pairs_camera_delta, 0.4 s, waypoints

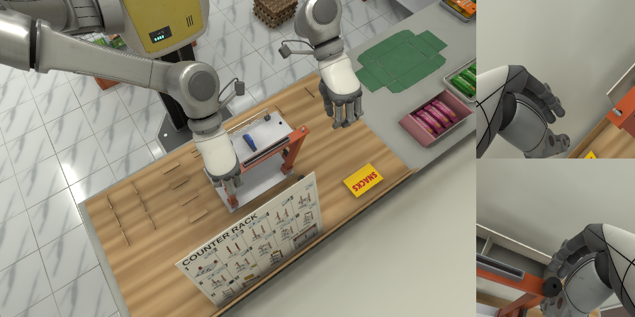R -23 35 602, 2 38 92, 34 86 -37, 37, tips 14 24 134, 26 77 136, 7 78 135, -11 44 71. L 239 -102 631, 25 55 80, -31 -73 60, 24, tips 15 -30 134, 25 -70 135, 7 -70 136, -12 -71 132. Base. Camera 1701, -2 -38 -92

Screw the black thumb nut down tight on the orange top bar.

R: position x=+0 y=+0 z=+0 rotation rx=-0.4 ry=+0.2 rz=-0.4 grip=-14 thumb thumb_x=+1 thumb_y=+6 thumb_z=+1 index index_x=+0 index_y=-11 index_z=+0 middle middle_x=+0 middle_y=-8 middle_z=+0 ring ring_x=+0 ring_y=+0 ring_z=+0 | L: position x=+0 y=+0 z=+0 thumb thumb_x=+0 thumb_y=+0 thumb_z=+0 index index_x=+0 index_y=+0 index_z=+0 middle middle_x=+0 middle_y=+0 middle_z=+0 | base forward=+0 left=+1 turn_left=+0.0
